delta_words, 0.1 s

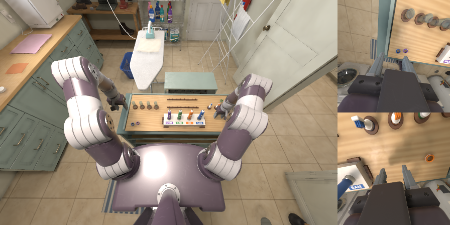R 400 789 416, 1 100 0, 100 -1 -1, 46. L -321 671 417, 1 100 0, 100 -1 0, 52. Base. Head 0 60. Camera 858, 1 87 50, 100 -1 0

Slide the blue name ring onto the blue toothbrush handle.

R right 6 down 3 tipaway 0 L right 7 up 2 tipaway 0 B500453500
